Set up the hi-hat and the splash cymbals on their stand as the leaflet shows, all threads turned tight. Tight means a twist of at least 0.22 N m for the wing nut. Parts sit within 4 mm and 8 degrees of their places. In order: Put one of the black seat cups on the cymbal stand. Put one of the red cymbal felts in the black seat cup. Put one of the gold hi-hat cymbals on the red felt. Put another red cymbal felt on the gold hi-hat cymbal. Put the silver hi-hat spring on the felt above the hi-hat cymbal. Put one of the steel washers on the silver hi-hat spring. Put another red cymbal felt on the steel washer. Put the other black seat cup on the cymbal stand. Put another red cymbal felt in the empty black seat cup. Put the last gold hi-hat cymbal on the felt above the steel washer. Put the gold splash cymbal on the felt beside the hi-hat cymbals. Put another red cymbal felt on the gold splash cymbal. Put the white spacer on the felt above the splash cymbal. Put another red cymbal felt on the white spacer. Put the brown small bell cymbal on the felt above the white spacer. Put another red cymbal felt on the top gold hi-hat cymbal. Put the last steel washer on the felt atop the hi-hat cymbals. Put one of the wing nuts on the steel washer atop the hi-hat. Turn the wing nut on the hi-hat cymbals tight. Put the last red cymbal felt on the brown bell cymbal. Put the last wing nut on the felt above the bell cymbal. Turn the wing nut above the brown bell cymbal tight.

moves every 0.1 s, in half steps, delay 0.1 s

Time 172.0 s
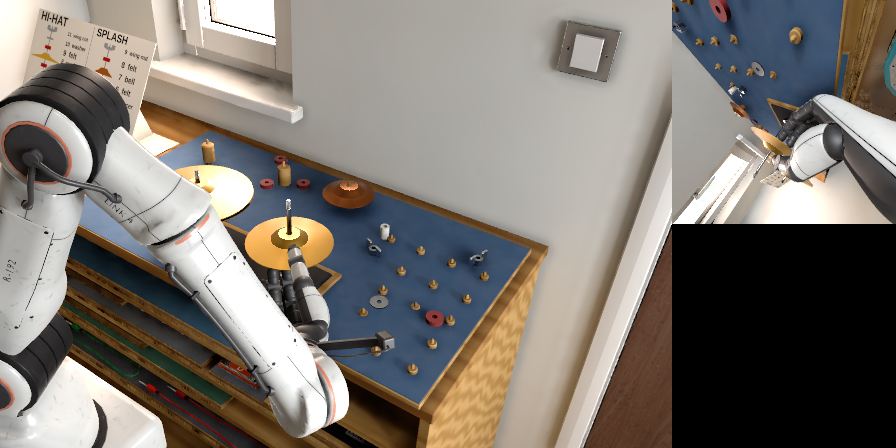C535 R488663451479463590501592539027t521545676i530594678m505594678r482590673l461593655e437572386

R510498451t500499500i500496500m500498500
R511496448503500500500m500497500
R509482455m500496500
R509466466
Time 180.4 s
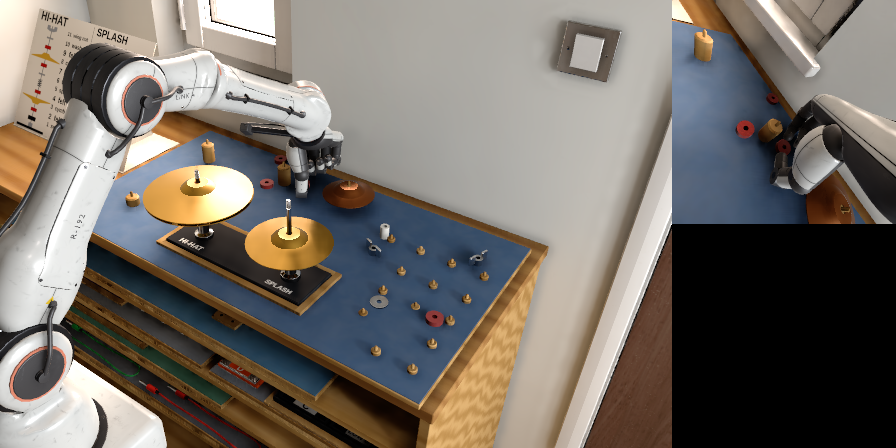C535 R487688549500600503510497599013t525542654i524592656m509561606r486557594l469555584e434584436

Rt500501500i501495500
Rt500498500i499500500
R500502497t500500499i500498499m500501498r500500498l501500499
Rt500502499i500497499m500499495r500500496l501501496
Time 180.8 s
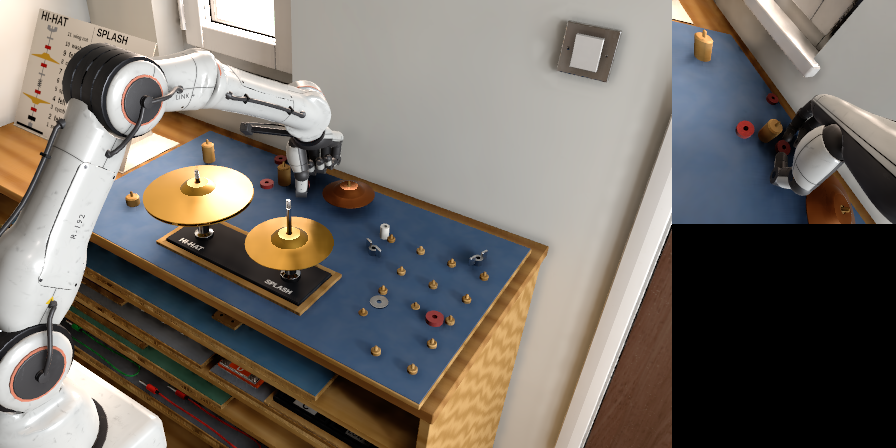C535 R486688549500600503510497599012t524542654i525589656m509561606r486557594l469555584e434584436

Rr500500496
Rt500503500i500496499m500500495r500500496l501501496
Rm500500495r500500496l501501497
R500496497t500503499r500500496l501501497
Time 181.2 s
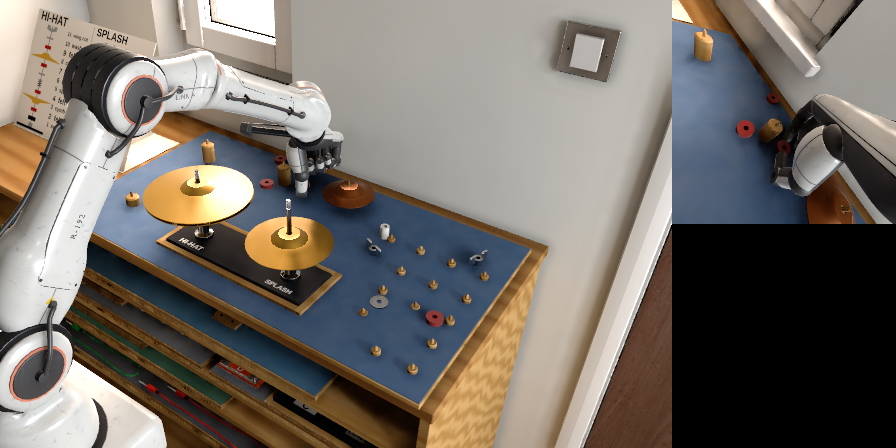C535 R487688549500600503510497599010t524543654i525588656m509561600r486557589l470557580e434584436

R499490499m500500496r500501496l500501497
R499478484t500504499m500500496r500501496l500501497
R498462455
R498448429i501497499m500501497r499501497l500501498
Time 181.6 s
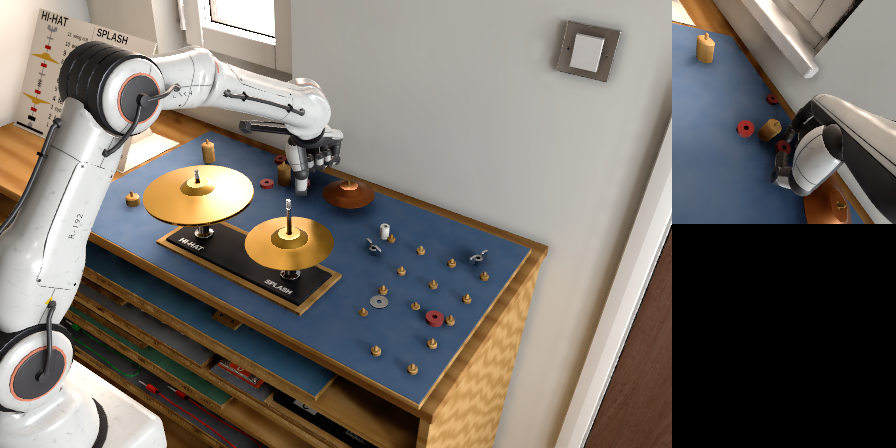C535 R486685547500600503510497599009t524544654i525587656m509561594r486558584l470558576e433583435

R495438418
R495434412
R497432411i500496499m500501499r500502499
R497434411
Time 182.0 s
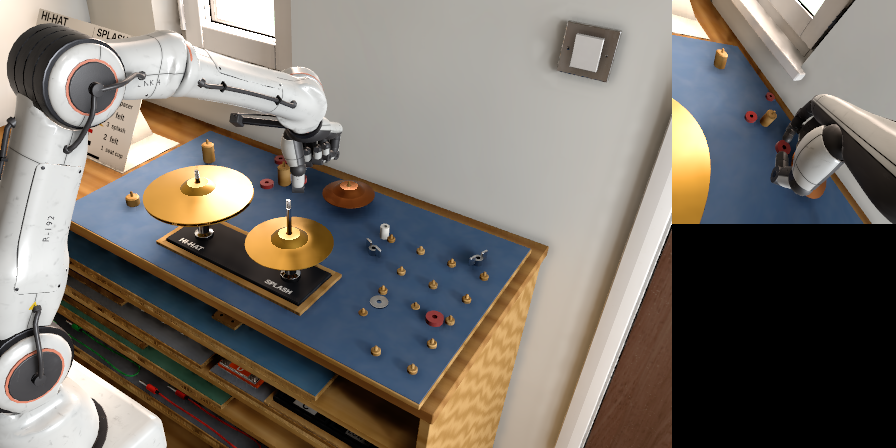C535 R486672529501600505510495599009t524544654i526587656m509562592r486558582l469559575e426573421

R497432408
R498432407
R498434407
R498438407
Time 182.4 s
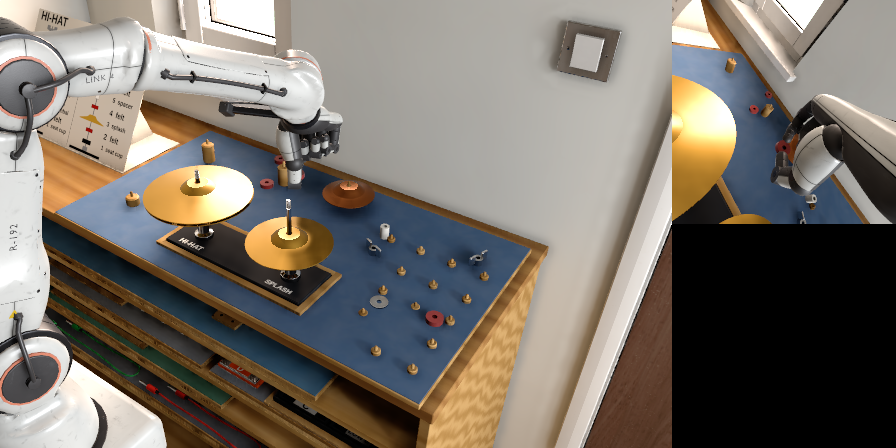C535 R485658510501600505510495599010t524544654i525586656m509563591r486560582l469559574e417567406

R498440407
R497444402
R497450402
R498458401
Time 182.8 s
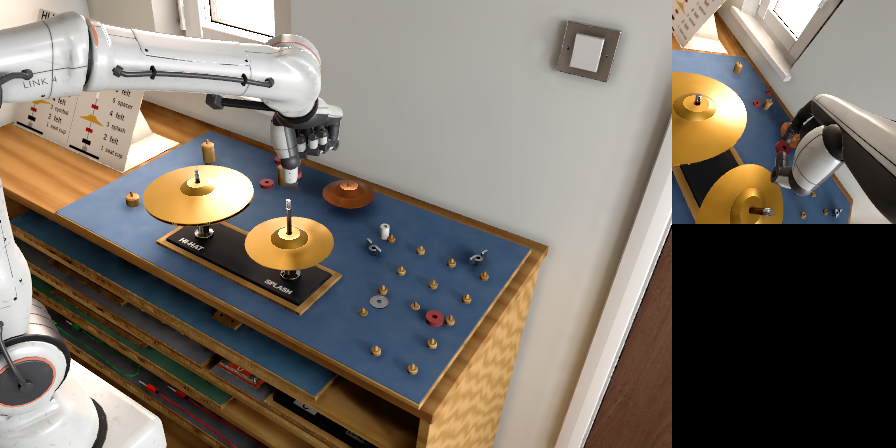C535 R485646489501600505510495599010t524544654i525586656m509563591r486560582l469559574e406564394

R498470404
R498488421
R499506448
R500514472
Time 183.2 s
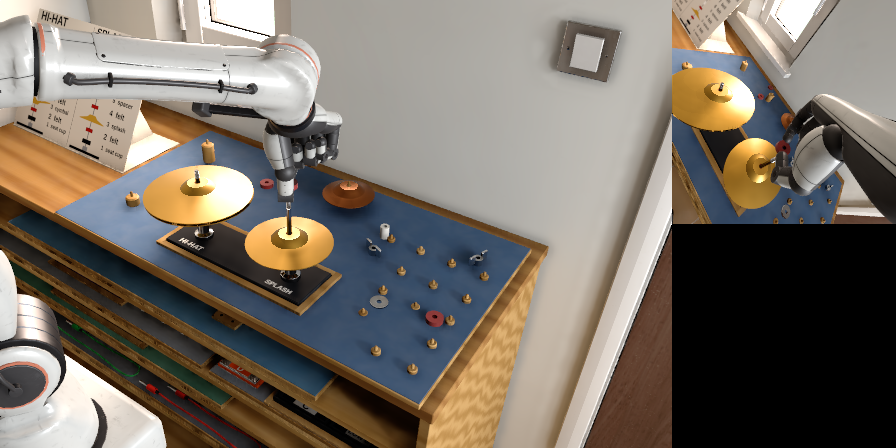C535 R485641471501600505510495599010t524544654i525586656m509563591r486560582l469559574e396564387

R502510487
hold
R500500497
hold
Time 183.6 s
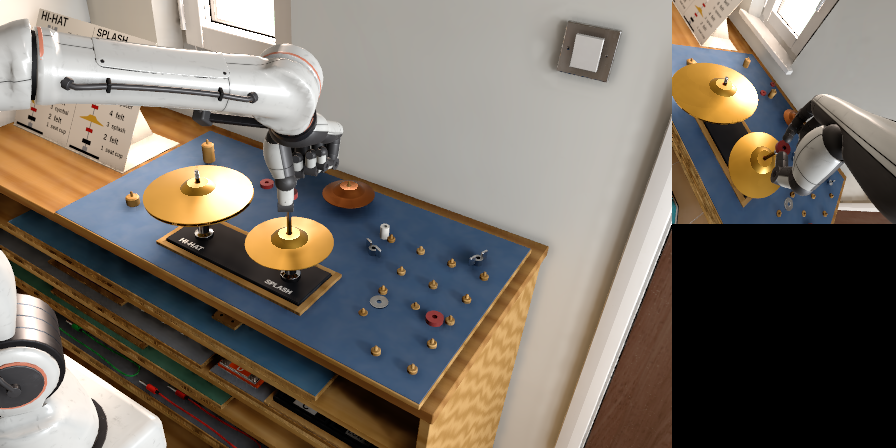C535 R485643468500600504510496599010t524544654i525586656m509563591r486560582l469559574e395564387

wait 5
R500502500
R499504501
R499506501
R500508500t501504499
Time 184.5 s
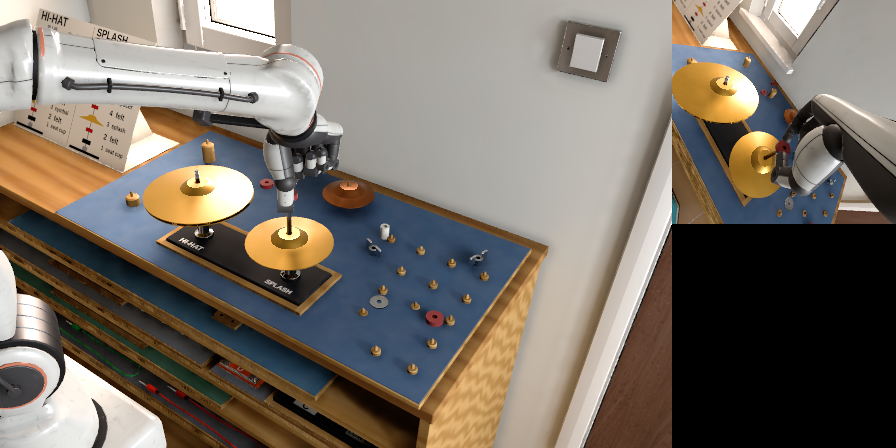C535 R485643468500600503510497599010t524544654i525586656m509563591r486560582l469559574e395564387

R499508499
R499508499
R500508500
R501510499
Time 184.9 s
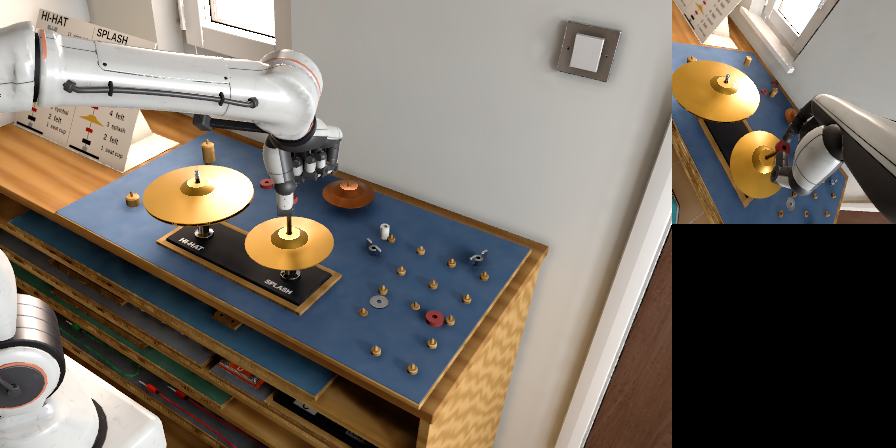C535 R484645468500600503510497599009t524544654i525586656m509563591r486560582l469559574e395564388

hold
R499502499
hold
hold
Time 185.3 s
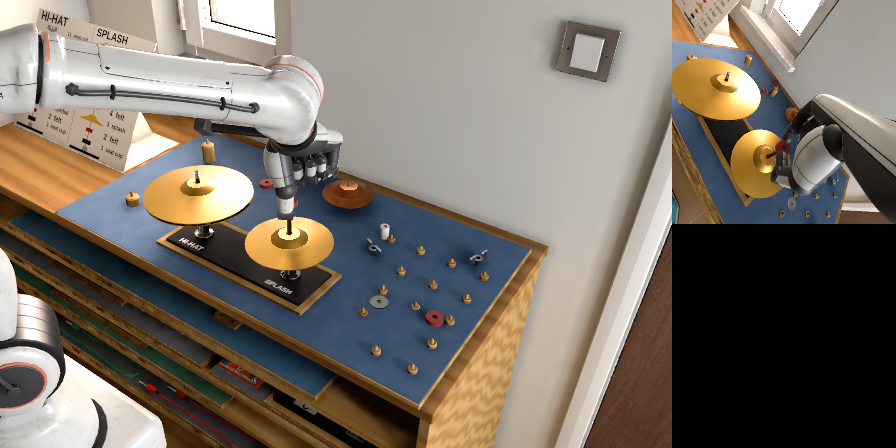C535 R485647468500600503510497599009t524544654i525586656m509563591r486560582l469559574e396564388

hold
R500520500
R501540499
R500552500
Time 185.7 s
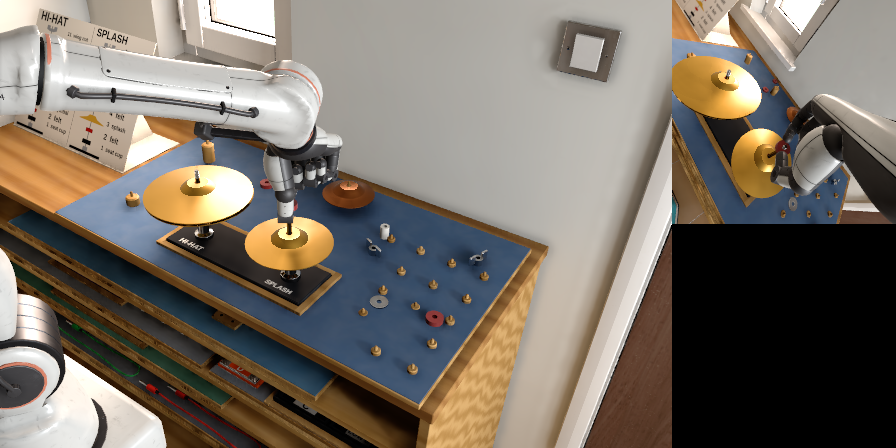C535 R485650468500600503510497599009t524544654i525586656m509563591r486560582l469559574e396564388

R501552499
R499546499
R499532499
R499514499
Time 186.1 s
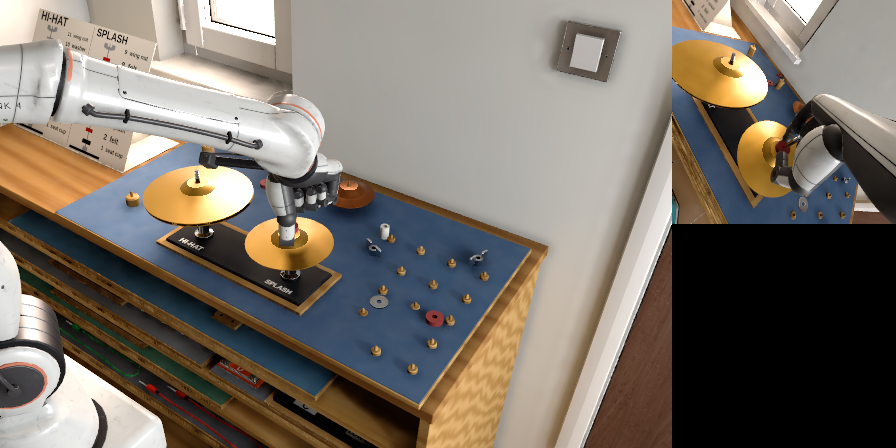C535 R485660468500600503510497599009t524544654i525586656m509563591r486560582l469559574e399564389

hold
hold
Rt501503499i500498499
R500498500t500501500i500499500
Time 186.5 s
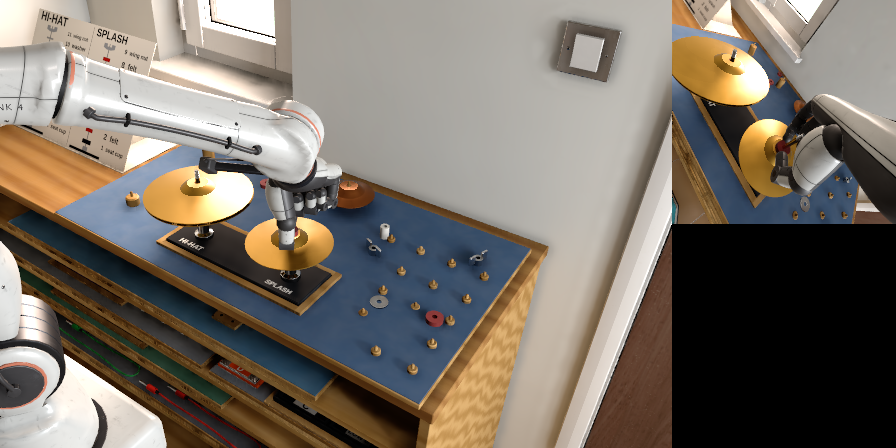C535 R485661468500600503510497599009t524544654i525586656m509563591r486560582l469559574e399564389

R500496500t500499500i500501500
R503494500t500498500i500501500
R520486512500504500500t500498500i500502500
R539478526500512500500t500498500i500503500
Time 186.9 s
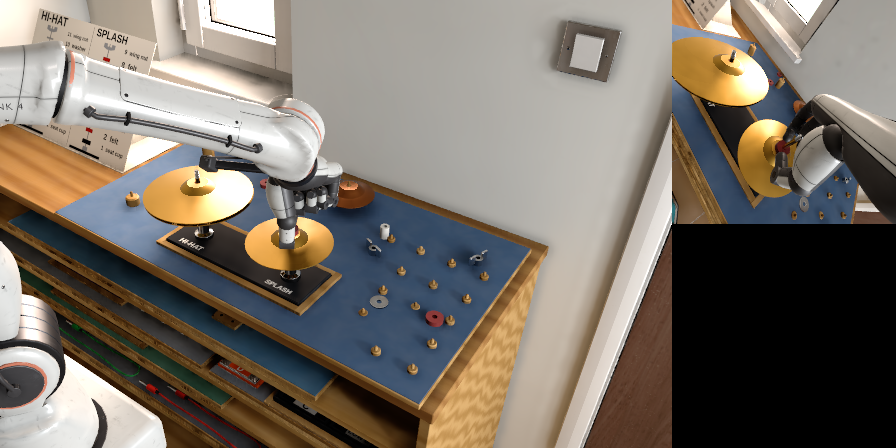C535 R485660469500600503510497599012t525542655i525588656m509563591r486560582l469559574e399564389

R550476537500522500500t499496500i499507500m500500502r500499502l500499502
R555478542500530500500t500497499m500499508r500500504l501497504
R553484540500534500500t500498500m500499510r500499505l500499503
R550490537500536497500m500500509r500500505l500499502
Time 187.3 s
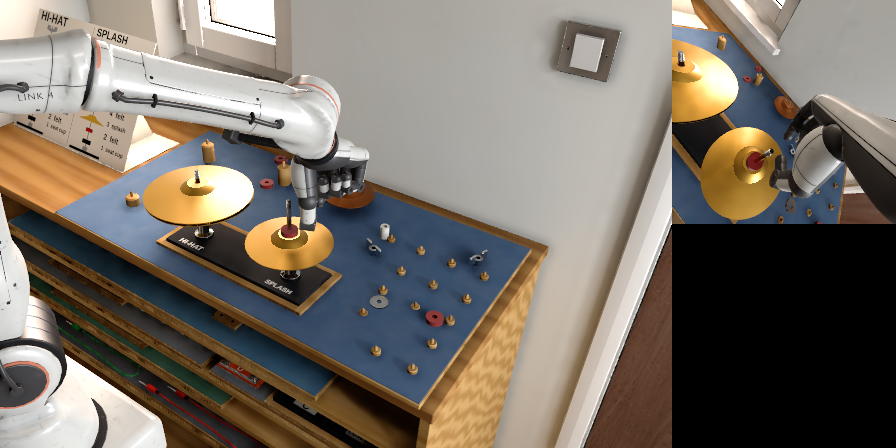C535 R497656476500600503528498596020t524537655i524594656m509562596r486559585l469557577e405564393

R549498539501536496500t500501500m500500506r499500505l500500502
R545502537501534496500t500501500m500500504r500500503l500500503
R543506536500534497500r500500503
R543510536501536499500l501500502
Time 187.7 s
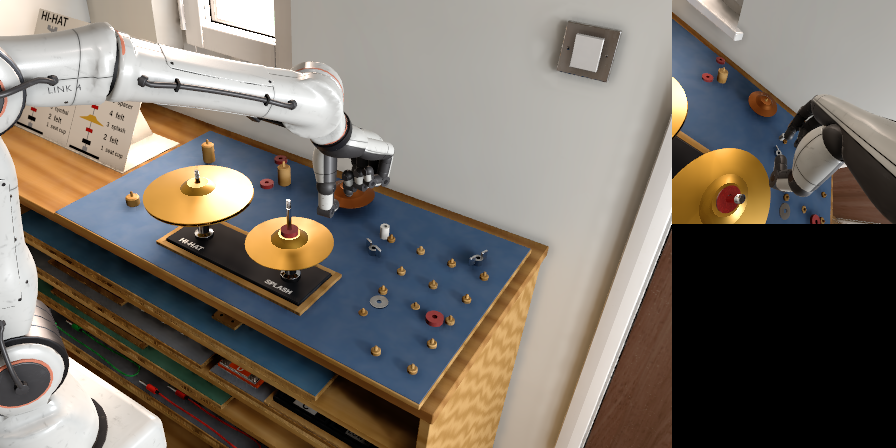C535 R507656485500600502552498585019t524538655i524595656m509562604r486559590l469557580e411565397

R543516536503536497500m500500501r500499502l501500502
R541522533501534496500r500499502l501500502
R538526533500534497500l500500502
R539532534500536497500r500499502l500499502
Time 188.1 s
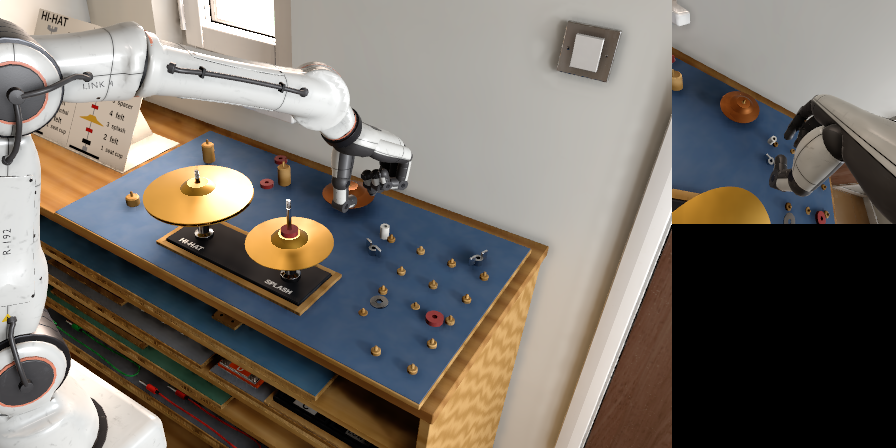C535 R517660492501600502573498569019t524538655i524595656m509562605r486558593l469557583e417566402

R536540534500536497500r500499501
R534546532500534497500l501499501
R531552526501532496500
R524556522500530497500
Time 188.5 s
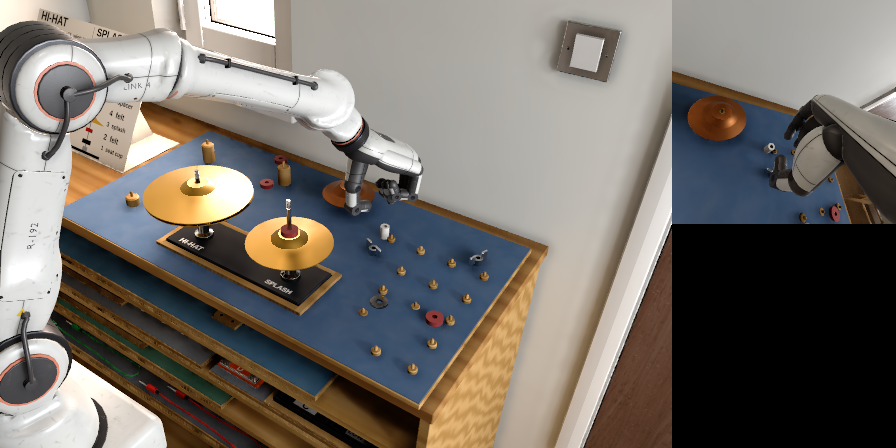C535 R525669499501600501588499547019t524538655i524595656m509562605r486557594l470556584e425570411

R514546511500518497500
R506534506
R503520500500502497500
R501510499
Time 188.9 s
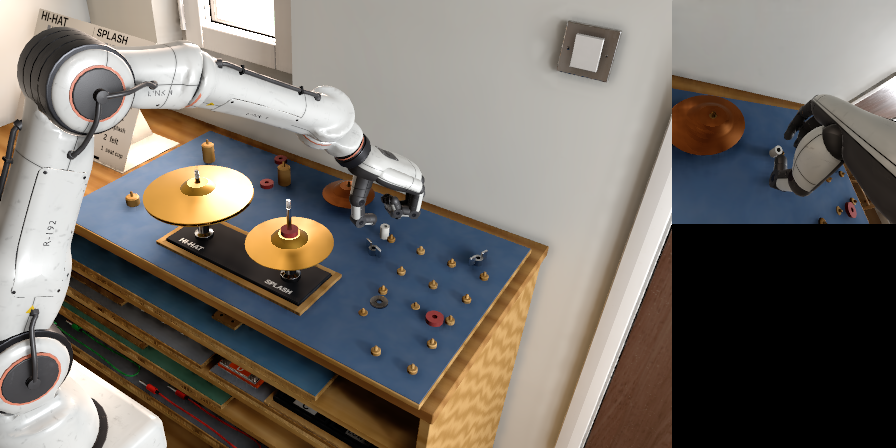C535 R528679502502600501593498537019t524538655i524595656m509562605r486557594l470556584e430573418

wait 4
R499498499
hold
hold
R499506499t500505500i500495500
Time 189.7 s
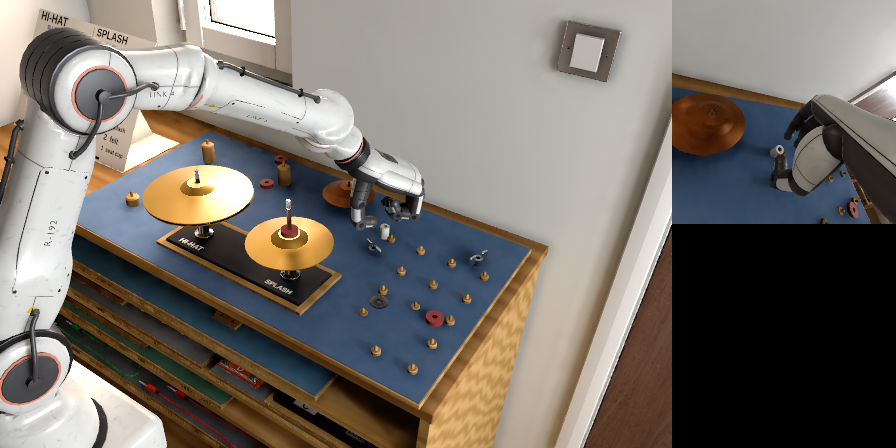C535 R528680502503600501593497537019t524538655i524595656m509562605r486557594l470556584e430574418

R499516499
R501526499
R501530499t500502499i500497499m500500499r500500499l500500499
R500528497t500499500i500499500m500501500r499500500l500500501
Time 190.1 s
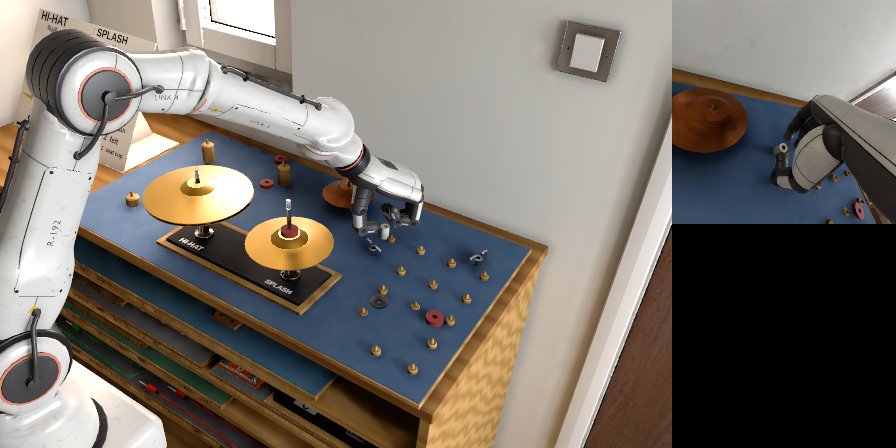C535 R528684502503600501593497537012t524543655i524591657m509562605r486557594l470556584e431574419

R499522499t500498499i500498499r500500499l501500500
R499512499t501503498i501494498m500500497r500501497l500500498
Rt500501500i500499500m500500501r501500500l501500500
Ri500501501r500500501l500500501
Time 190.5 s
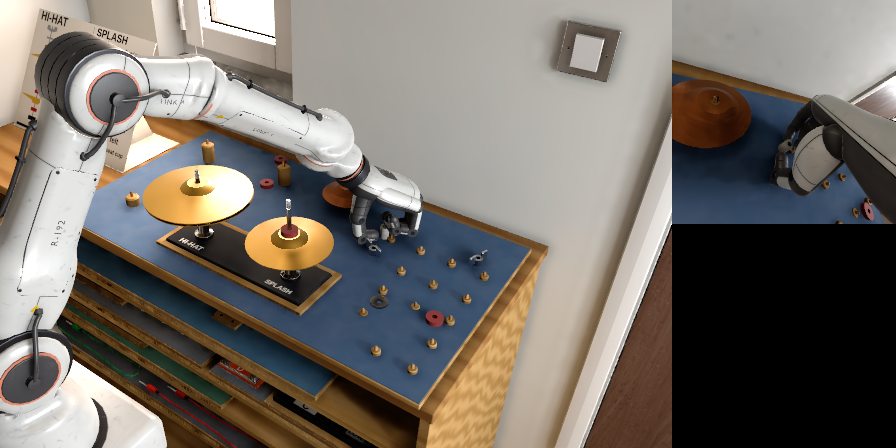C535 R528688502503600501593497537010t524543653i525587655m509562603r486557592l470556583e433576421

hold
Ri499503501
Rt500502501i500498501
Rt500504501i500496501
Rt500505500
Rt500504500i501495500
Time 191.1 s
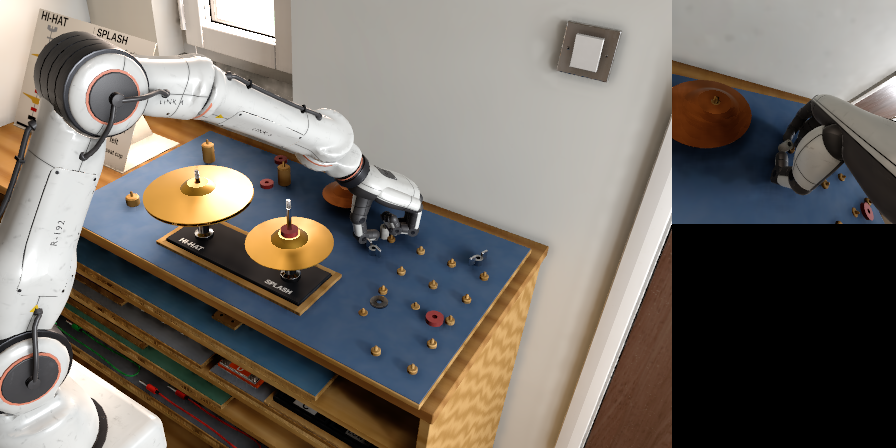C535 R528688502503600501593497537009t524545655i525588657m509562606r486557594l470556585e433575421

Rt500503500i501494500
hold
Rt500499499i500499499
Rt500501498i500498498m500500498r500500498l500500498
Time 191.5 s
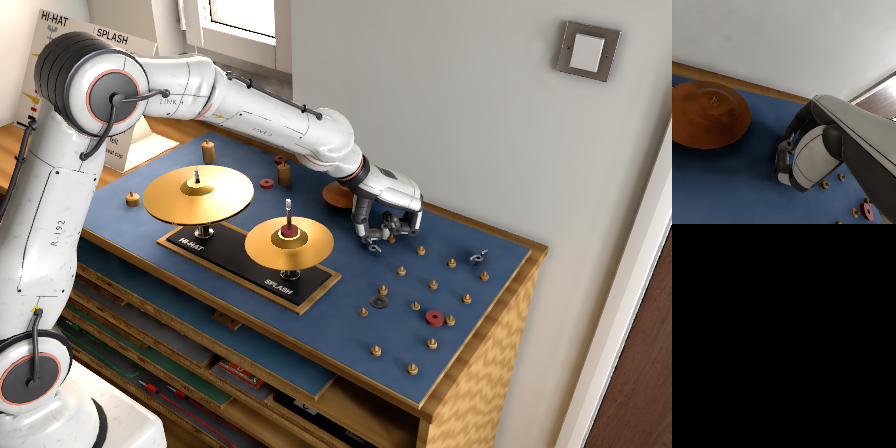C535 R529688502503600501593497537003t524548655i526584657m509562606r486557594l470556585e433575421

Rt501504497i501496497m500499495r500500496l501500496
Rt501505498i501495498r500500496
R499498499t501505498i501495498m500500495r500500496l501501496
R499492499m500500495r500500496l501501496
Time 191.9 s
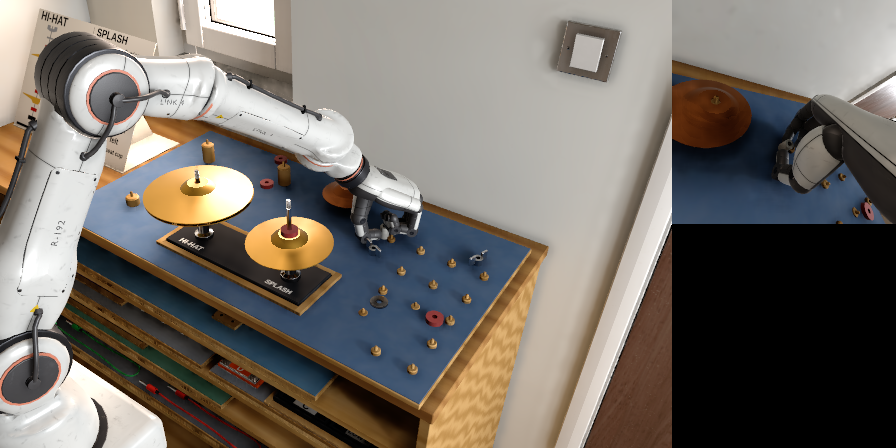C535 R528688502503600501593497537002t525549654i526583656m509561601r486557590l470556582e433576421

R497482500r500500496
R484458498500494500500t500505499m500500496r500501496l500501497
R469438497500488500500m500500496r500501496l500501497
R458424494500478500500
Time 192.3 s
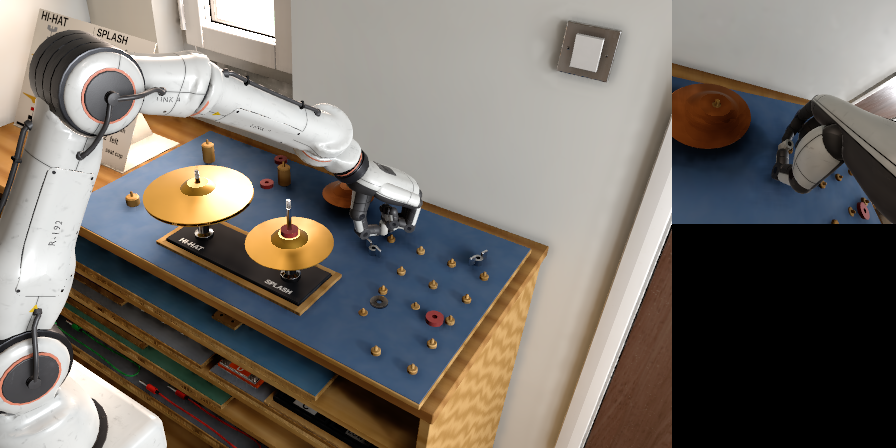C535 R527684502503600501592497538002t525549654i526583656m509561596r486557586l470557577e431574419

R453420490500468500500i500495498m500500496r499501496l500501497
R455422482500464500500
R456428478500464503500m500501497r499501497l500501498
R458436474500464503500m500502498r500502498l500501498
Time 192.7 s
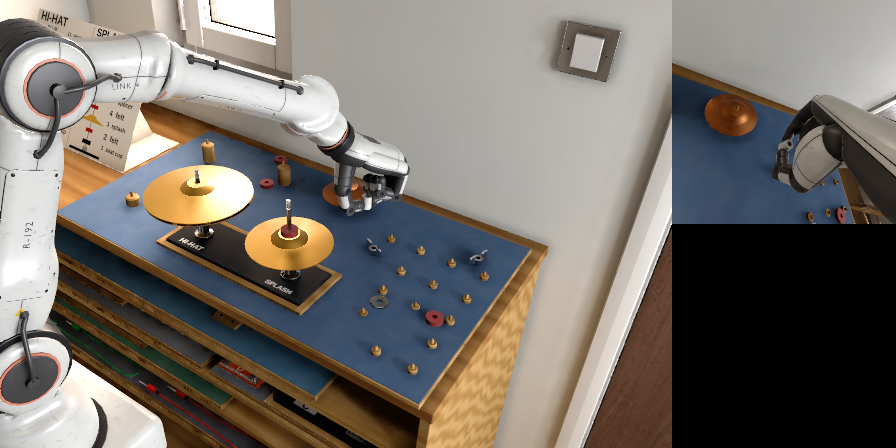C535 R518668500504600501582496557002t525549654i526583656m509562591r486558581l469558574e421568409

R459440470500464503500
R458444463500462503500
R457450458500462503500
R455454454500464503500
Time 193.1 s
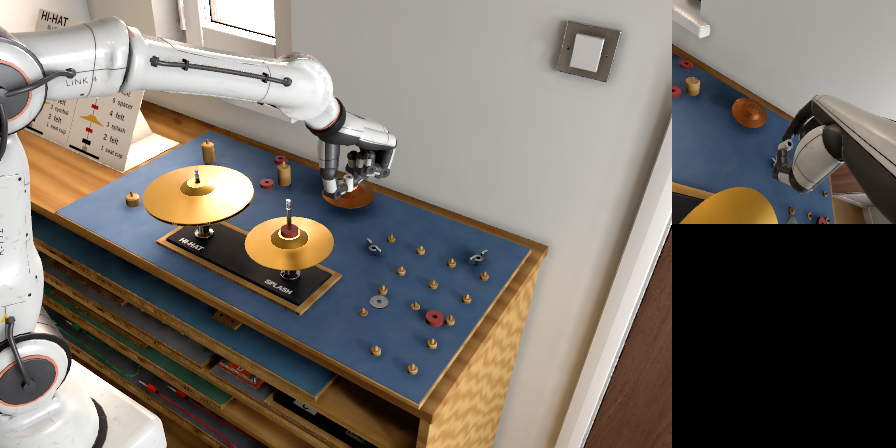C535 R508655493503600502563496577002t525549654i526583656m509563589r486560580l469559572e412565400

R454458450500464503500
R450464443499464504500
R446470439499464504500
R443478436499466504500
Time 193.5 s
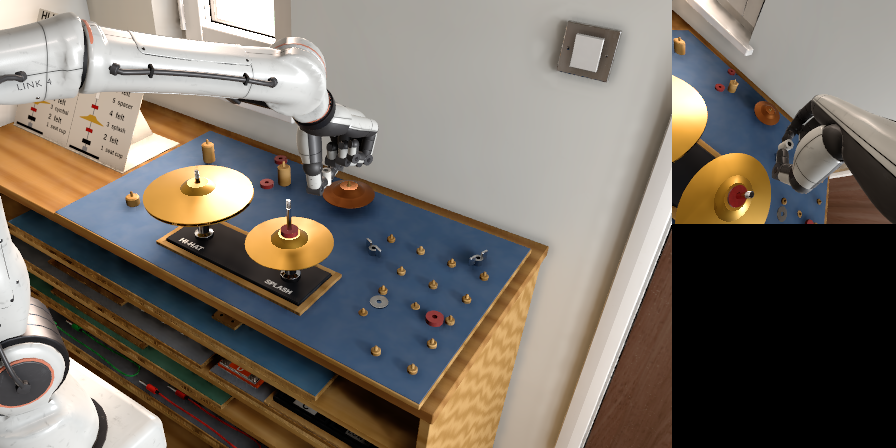C535 R498646483503600503540496591002t525549654i526583656m509563589r486560580l469559572e404564392

R444486437497470503500
R455494451497482503500
R471500470499492504500
R485502484
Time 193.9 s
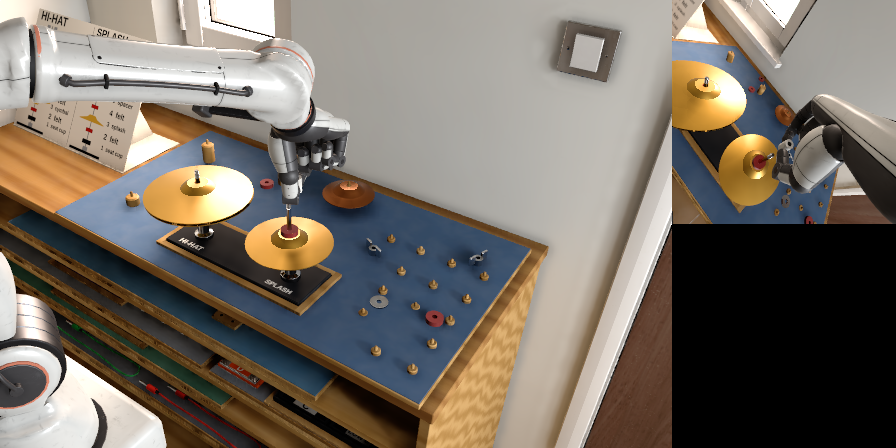C535 R487642471503600503521496598002t525549654i526583656m509563589r486560580l469559572e394564386

R494500491
R499500496
R499500499
R499500499499500501500
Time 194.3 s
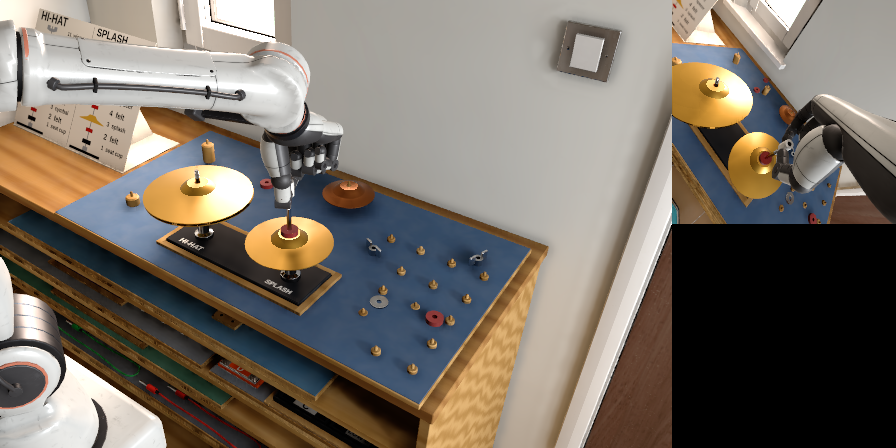C535 R485643468501600503520497598002t525549654i526583656m509563589r486560580l469559572e392564386

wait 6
R500500500
hold
hold
R500498500
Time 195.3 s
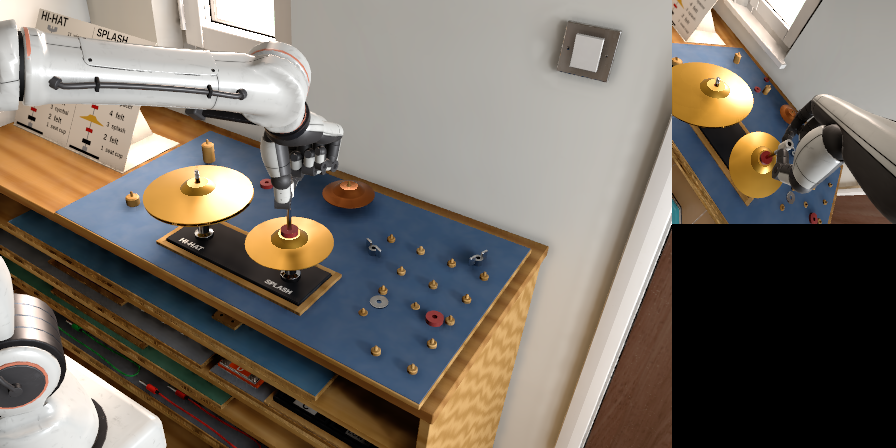C535 R485643468500600502520498598002t525549654i526583656m509563589r486560580l469559572e393564386

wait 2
R499502499
R499506496
R500508497
R500508497
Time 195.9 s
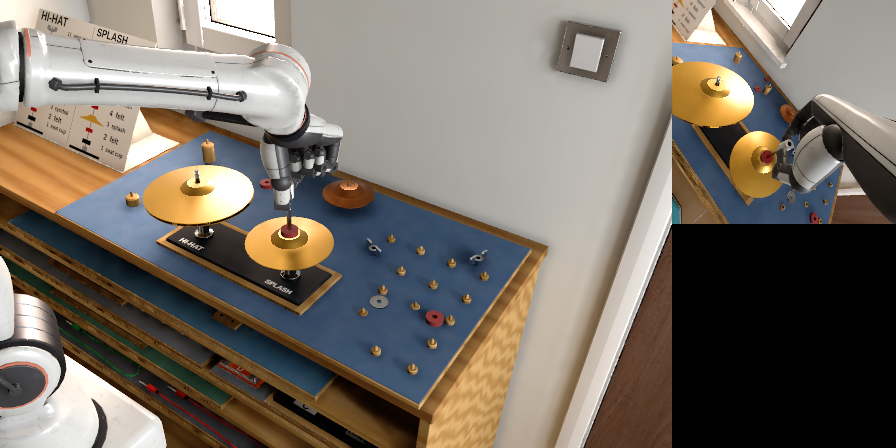C535 R485644468500600502520498598002t525549654i526583656m509563589r486560580l469559572e392564386

R499508499
R500508500
R500508500
R500508500
